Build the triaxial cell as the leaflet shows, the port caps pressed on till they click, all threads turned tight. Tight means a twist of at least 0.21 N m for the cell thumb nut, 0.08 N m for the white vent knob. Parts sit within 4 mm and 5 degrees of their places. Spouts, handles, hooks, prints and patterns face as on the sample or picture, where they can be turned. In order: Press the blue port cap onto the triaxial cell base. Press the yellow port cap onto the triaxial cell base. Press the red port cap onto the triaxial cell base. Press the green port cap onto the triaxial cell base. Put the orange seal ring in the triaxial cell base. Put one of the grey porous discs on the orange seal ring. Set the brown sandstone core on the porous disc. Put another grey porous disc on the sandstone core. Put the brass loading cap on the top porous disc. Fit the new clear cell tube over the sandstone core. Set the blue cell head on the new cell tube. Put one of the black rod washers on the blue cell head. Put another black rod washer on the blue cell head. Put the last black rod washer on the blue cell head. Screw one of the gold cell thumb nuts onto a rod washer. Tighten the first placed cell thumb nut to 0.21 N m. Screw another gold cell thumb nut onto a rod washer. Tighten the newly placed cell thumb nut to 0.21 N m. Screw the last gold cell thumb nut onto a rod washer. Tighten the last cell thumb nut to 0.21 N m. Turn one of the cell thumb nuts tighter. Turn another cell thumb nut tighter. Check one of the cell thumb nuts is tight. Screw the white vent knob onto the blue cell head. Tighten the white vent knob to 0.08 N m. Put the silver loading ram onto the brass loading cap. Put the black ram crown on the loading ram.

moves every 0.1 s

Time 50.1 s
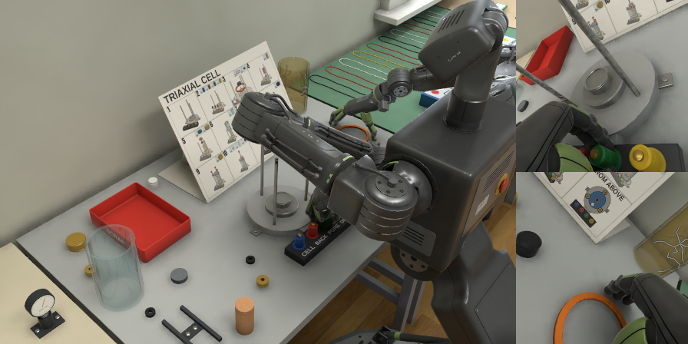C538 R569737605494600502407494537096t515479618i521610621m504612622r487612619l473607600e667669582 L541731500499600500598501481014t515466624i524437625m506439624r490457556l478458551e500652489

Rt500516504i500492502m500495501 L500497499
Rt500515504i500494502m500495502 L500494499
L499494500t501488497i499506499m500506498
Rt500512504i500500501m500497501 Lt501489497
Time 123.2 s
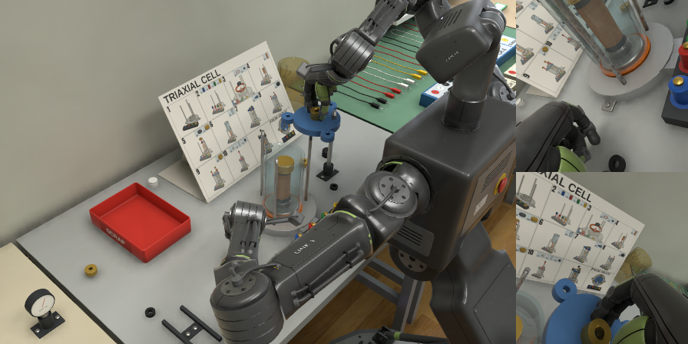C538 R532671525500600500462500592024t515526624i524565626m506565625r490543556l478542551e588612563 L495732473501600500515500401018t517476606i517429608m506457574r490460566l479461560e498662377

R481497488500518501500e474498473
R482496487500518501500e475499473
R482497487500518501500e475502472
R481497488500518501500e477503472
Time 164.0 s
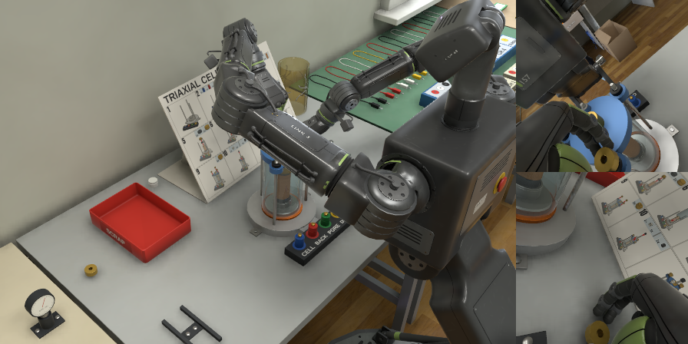C538 R530735565497600499401497484037t515521625i524574625m506573625r490540566l479539559e623661593 L502683527498600501438498579020t514471624i524437625m507438625r490457556l478458551e494634476

L500500497500544499500
Rt501499500 L500500497499536500500
Rt500499500 L500500497499522500500
L500500497500509500500t503474491
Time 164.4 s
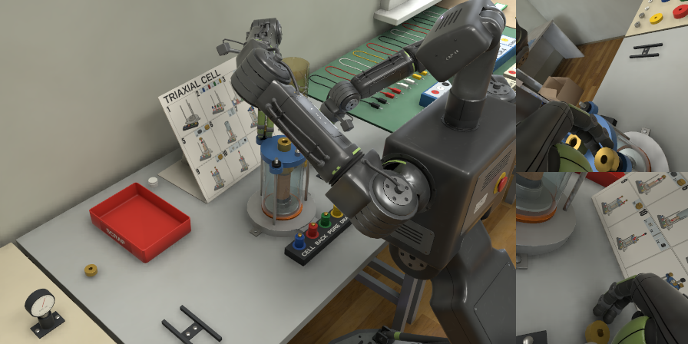C538 R530735565497600499401497484038t515520625i524574625m506573625r490540566l479539559e623661593 L502683527499600501486499599020t515472624i524437625m507438625r490457556l478458551e502625480

hold
hold
L500499498
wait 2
Rt500500499
L500499498500500500500
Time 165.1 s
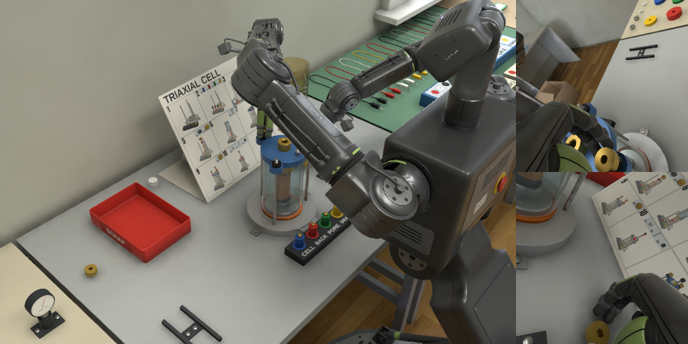C538 R530735565497600499401497484038t515520624i524574625m506573625r490540566l479539559e623661593 L502682527499600501489499599020t515472624i524437625m507438625r490457556l478458551e502624480

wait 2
Rt500500501
Lt503479493i498510497m499509496
L500500498501498500500t501492498i499504499m500504499
Rm501501500 L500500497501497500500t500501500i500499500m500499500
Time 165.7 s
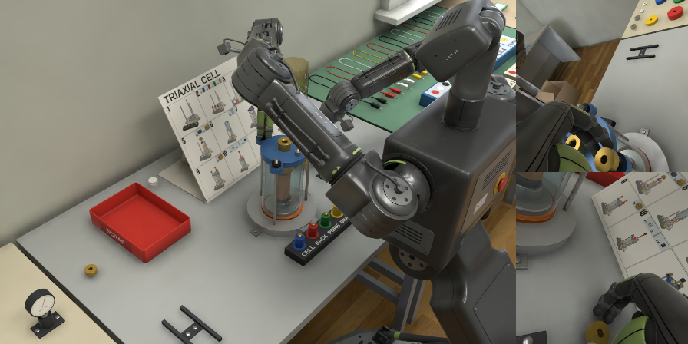C538 R530735565497600499401497484038t515520625i524574625m506573625r490540566l479539559e623661593 L502683527499600502487498599021t515473624i524436625m506438625r490457556l478458551e502624480

L499500497501493500500t500503500i500497500m500497500
L499500498500488500500t500504500i500495500m500495500
L498499498500479500500i500495500m500495500
L498499499501471501500i500499500
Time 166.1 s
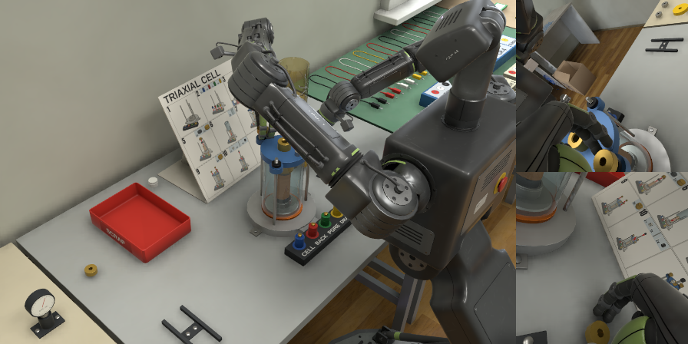C538 R530735565497600499401497484038t515520625i524574625m507573625r490540566l479539559e623661593 L502682526499600501463498593030t515477625i524431625m506432625r490457556l478458551e500626479

L499499499501461501500i500499500m500497500r500501502l500501501
L499498499501453500500r501503503l501503503e480511482
L499498498501450500500t500499500r500502506l500501504
L499498498501449501500r500501504l500501503e476509468
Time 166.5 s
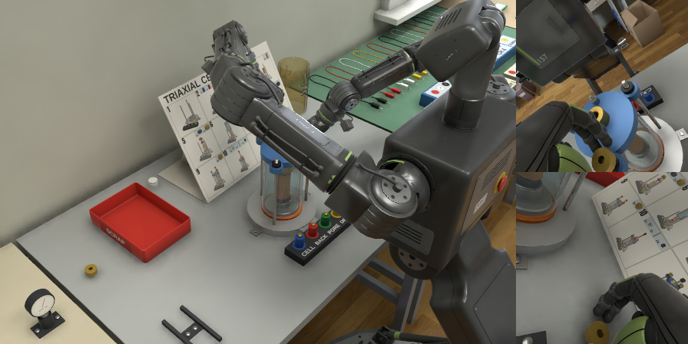C538 R530735565497600499401497484039t515520625i524574625m507574625r490540566l479539559e623661593 L501682527498600501412497547031t515477624i524431625m506430625r490460561l478460554e493629471

L500498498501449501500r500500503l500499504e473516462
L500498499501449500500r500500502l501501504e472523458
L499498499501449501500r500500502l501501504
L500499499500449501500r500500502
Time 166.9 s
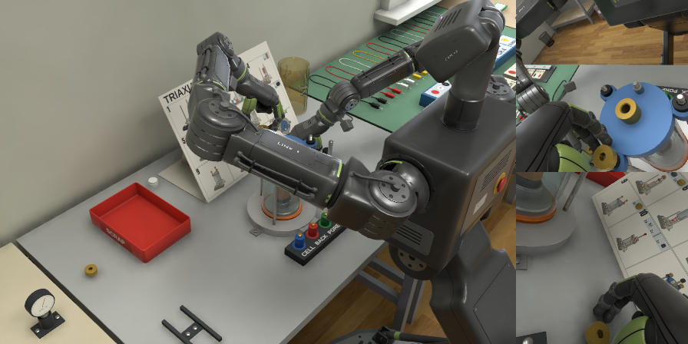C538 R530735565497600499401497484038t515520625i524574625m507574625r490540566l479539559e623661593 L500682527497600499404497472031t515476624i524430625m506430625r490460564l479461559e482635453

L501499499500449501500i500500501r500500502e495488457
L500499499501449501500i499500501r500500502
L500498499501449502500e507474465
L501499499500450501500e516464475
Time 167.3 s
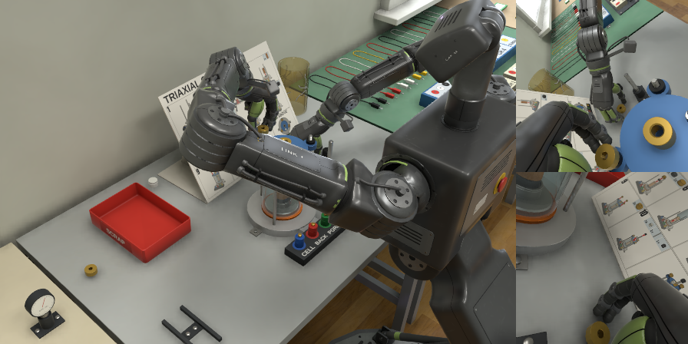C538 R530735565497600499401497484038t515520625i524574625m507574625r490540566l479539559e623661593 L500682526498600498450497413032t515476624i524429626m506430625r490460566l479461559e482627436

L501499500500452501500i500501499
L501499500501455501500e532451497
L502498501501459501500i500501499
L502498500500462501500e550448519
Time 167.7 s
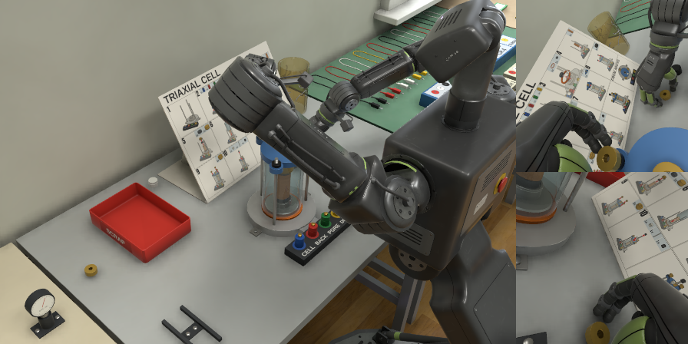C538 R530735565497600499401497484038t515520625i524574625m507574625r490540566l479539559e623661593 L501681527499600497513498401031t515476624i524431625m506430625r490460566l479461559e496607433

L501499500500464501500
L500498500500463501500e547468525
L500499500500462501500e536480524
L500499499501460501500e525490524
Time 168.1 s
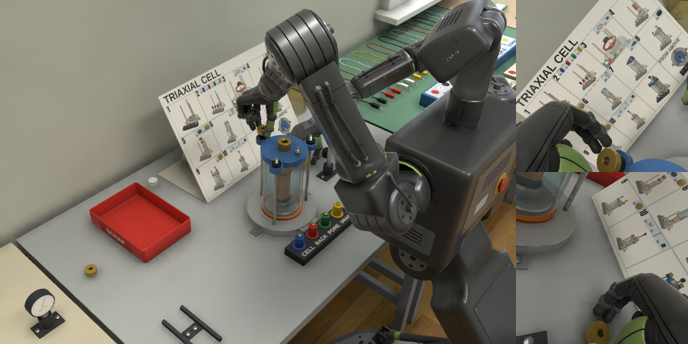C538 R530735565497600499401497484038t515520625i524574625m507574625r490540566l479539559e623661593 L501681527500600497563498422031t515476624i523431625m506430625r490460566l479461559e516592444

L500499499501456501500e511499525
L501499500501452501500e497509528
L501499501501450501500e488517532
L501499500501449501500e483524535
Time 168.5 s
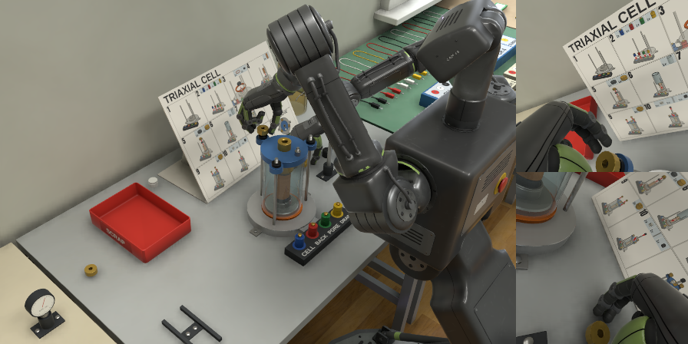C538 R530735565497600499401497484038t515520625i524574625m507574625r490540566l479539559e623661593 L501681527501600499599499484032t514477625i523431625m506430625r490460566l479461559e517594456

L501499500501449501500t501499500e479530536
L501500499501449500500e476536535
L501500498500448500500e481536532
L500501497500448500500
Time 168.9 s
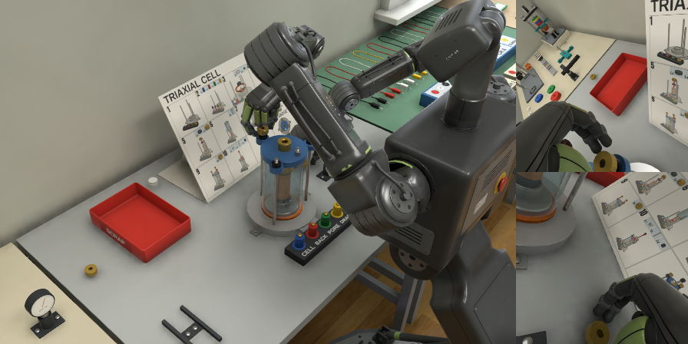C538 R530735565497600499401497484038t515520625i524574625m507574625r490540566l479539559e623661593 L501681527501600501582499558031t515476625i523431625m506430625r490460566l479461559e508608470

L500501496500449500500e507516526
L501500497500450500500e508512521
Rt500501499 L501500498500457500500
L499500498500467500500
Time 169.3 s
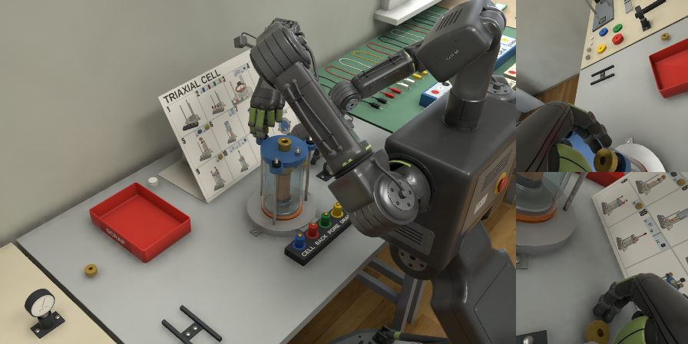C538 R530735565497600499401497484038t515521624i524574625m507574625r490540566l479539559e623661593 L501682527501600502526498597031t515476625i523431625m506430625r490460566l479461559e510614479

L499500497500482500500
Rm499500500 L500499497500494500500
hold
Rt500499501 L500499499
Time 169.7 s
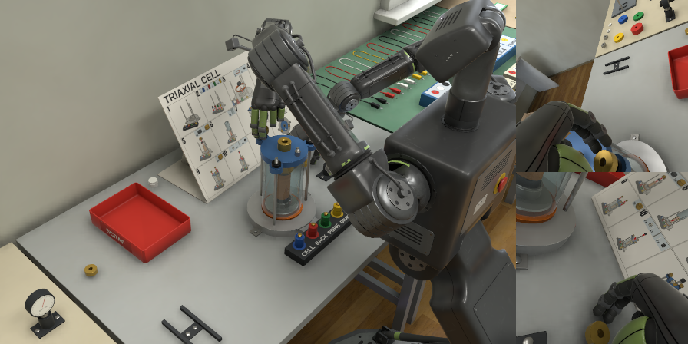C538 R530735565497600499401497484037t515521624i524573625m506573625r490540566l479539559e623661593 L501682527501600502515498599031t515476625i523431625m506430625r490460566l479461559e509616480

Lt500494500i500503501m500505500
L500500499500502500500
L501499499500503500500t500494500i500504500m500505500
L501499499500507500500t500500499i500506500m500502500
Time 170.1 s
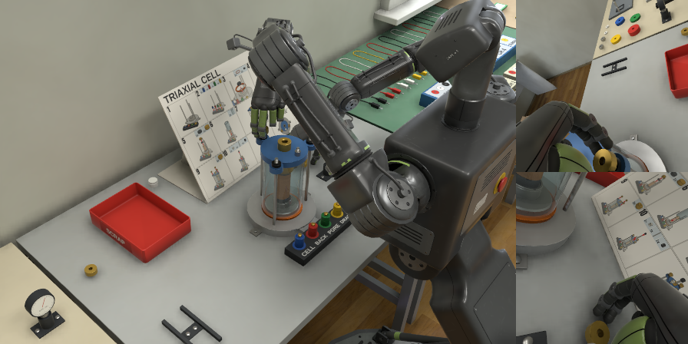C538 R530735565497600499401497484038t515520625i524573625m506573625r490540566l479539559e623661593 L501682527501600501519499598024t516472625i523434626m506434626r490460566l479461559e510616480

L501499499500513500500i500506500m500500499
L500499499501521499500i500506500e503492495
Rt500501499 L500499499501530499500t500489498i499504499m500505499r500500499l500500499
L500499499500540499500t501480495i498508496m500510497r500500497l500500498
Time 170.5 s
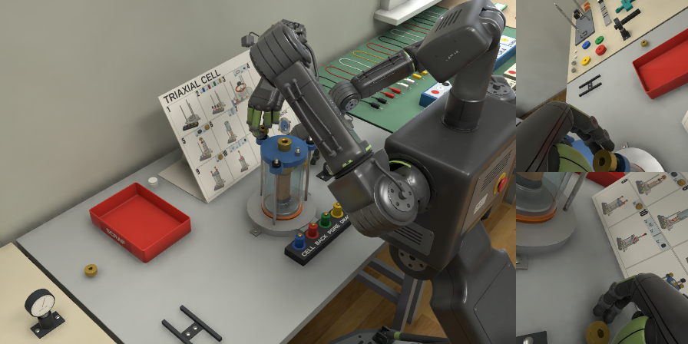C538 R530735565497600499401497484038t515520624i524573625m506573625r490540566l479539559e623661593 L501682527502600501554498584021t516472624i524437626m506434625r490460565l479461559e510612478

L501499500500547499500t502473491i498512495m499513495l501500497
L501499499500550499500t501478493i499511496m499511496r500500497l501499497e492487475
L501499499501551499500t500477492m499512495r500500497e483494471
Rt500499501 L501499499501550499500t500476491i498511496l501499498e473504467
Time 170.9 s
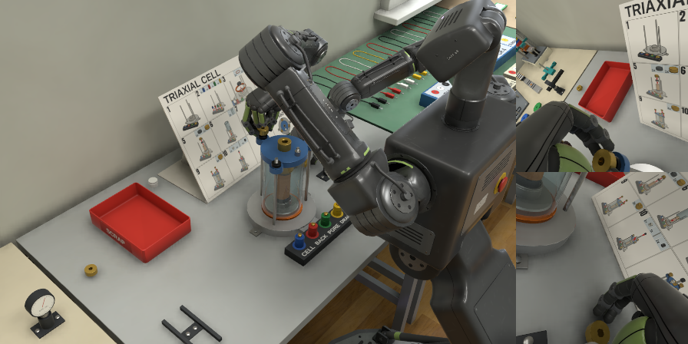C538 R530735565497600499401497484037t515521624i524573625m506573625r490540566l479539559e623661593 L502682527503600499597498524019t517470624i524438625m505435625r490460561l479460556e506608467

L500499499500550499500r500500497l500500498
L500499498500551499500m500512495l500500498
L501499498500550499500r500499497l500500498e474511458
L500499498500550499500
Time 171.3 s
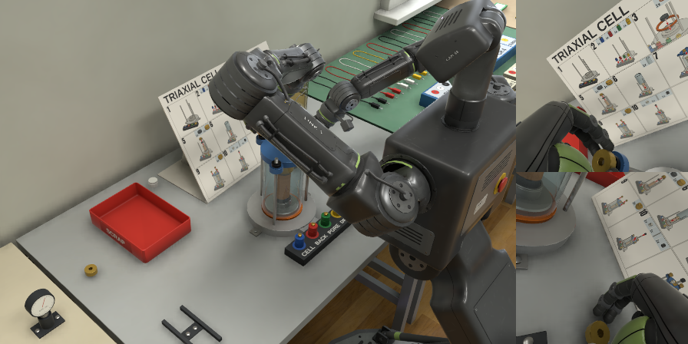C538 R530735565497600499401497484038t515520625i524573625m506573625r490540566l479539559e623661593 L502682527502600497586497449019t517470624i524438625m505435625r490460558l479460553e494612451

L500499498500550499500t499476491l500499498e476521459
L500499498501549498500
Rt500501500 L499499498500547498500r500499499
L499499498500545498500
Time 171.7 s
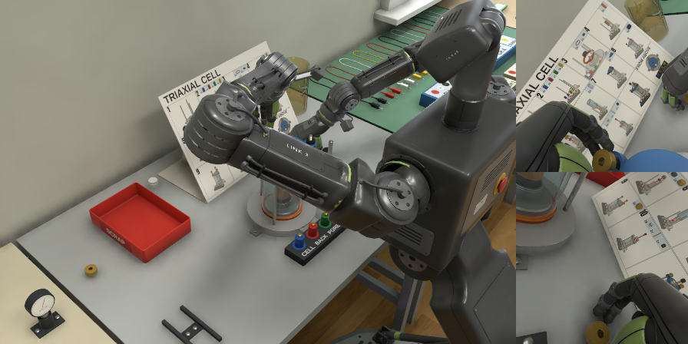C538 R530735565497600499401497484038t515520625i524573625m506573625r490540566l479539559e623661593 L503682527500600497530497405019t517470624i524438625m505435625r490459557l478459552e485623435

L499499499500543498500t498476491r499499499l500499499
L499498499500543498500e484541497
L499498499500544498500e483552507
L498499499500546498500m501512495r500498499
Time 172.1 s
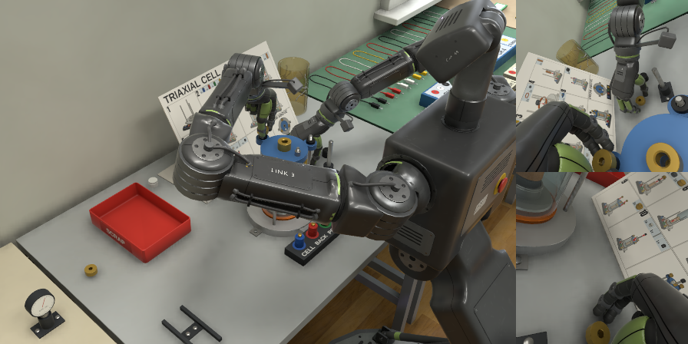C538 R530735565497600499401497484038t515521625i524573625m506573625r490540566l479539559e623661593 L502682526499600497465497406019t517470624i524438625m505435625r490458556l478458551e478640433

L498499499500548498500
L499498499500550498500
L499499500499551498500
L499499500499551498500
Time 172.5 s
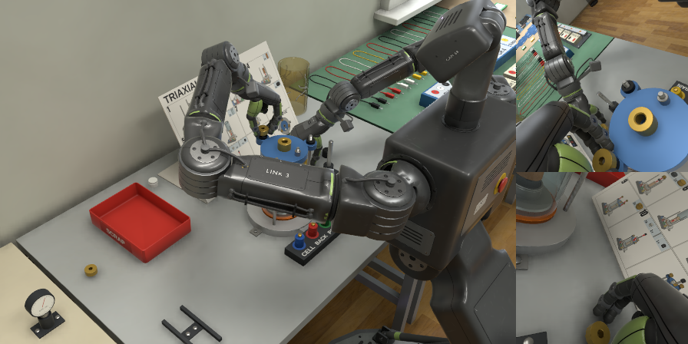C538 R530735565497600499401497484038t515521625i524573625m506573625r490540566l479539559e623661593 L502682526497600499411497455019t517470624i524438625m507435625r490457556l478458551e477650445

L499499500499551498500e512498546
L499499500499552499500
L500498500499552499500t497476491i498510497m499513495e519494546
L500499500499550499500e520487541
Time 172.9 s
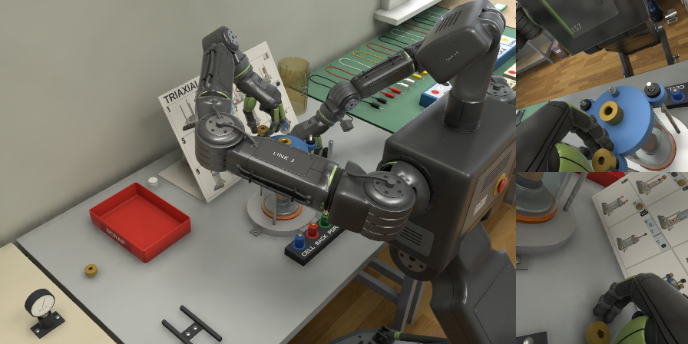C538 R530735565497600499401497484037t515521625i524573625m506573625r490540566l479539559e623661593 L501683526498600501405498530019t516470624i524437625m506434625r490457556l478458551e483649463

L501499500499546499500e522473533
L502499500499543499500e527458527
L502499500499545499500
L502499500499548500500
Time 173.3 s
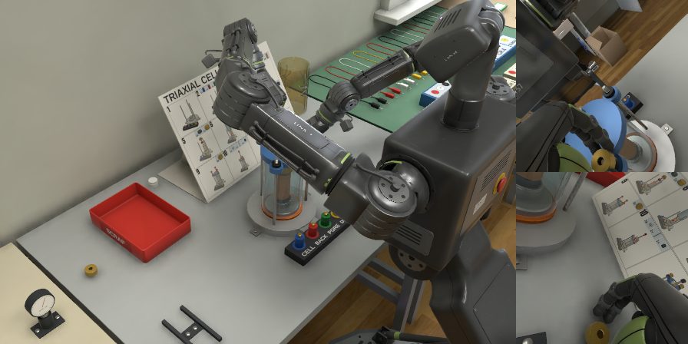C538 R530735565497600499401497484037t515521625i524573625m506573625r490540566l479539559e623661593 L501683526499600503445497584019t515470624i523438625m506434625r490457556l478458551e493633475

L502499500499544500500
Rt500499499 L502499499499537499500
L502499499499524499500
Rt500499500 L502499498
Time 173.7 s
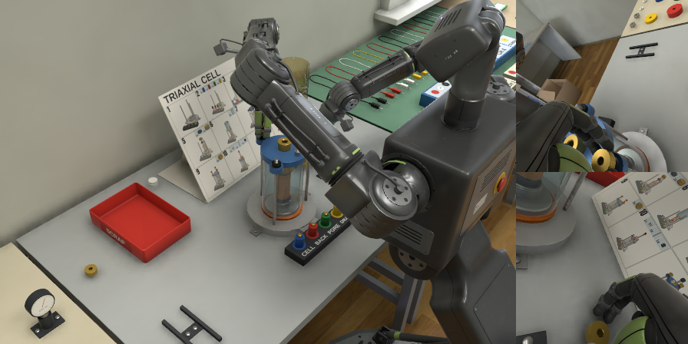C538 R530735565497600499401497484038t515520624i524573625m506573625r490540566l479539559e623661593 L501682527500600502488498599019t515470624i523438625m506434625r490457556l478458551e502624479

L502499498
hold
Lt498479492i499508497m500513495
Lt499490497i500504499m500506498
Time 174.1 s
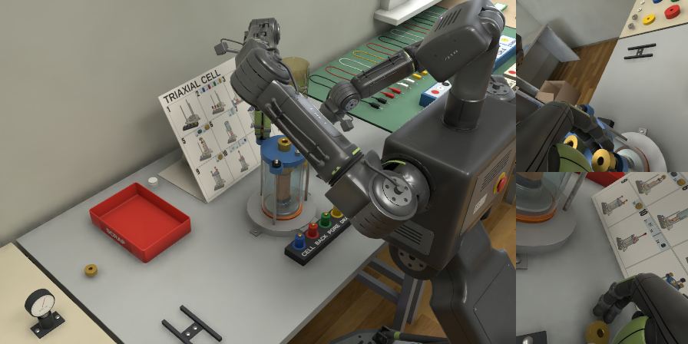C538 R530735565497600499401497484038t515520624i524573625m506573625r490540566l479539559e623661593 L501682527500600502489498599019t515470624i524438625m506434625r490457556l478458551e502624479

L502499498499498500500t500501500i500499500m500499500e504498503
L502499498499494500500t500502500i500497500m500497500
L502499498500489500500t500504500i499495500m500495500
L502499498500481500500
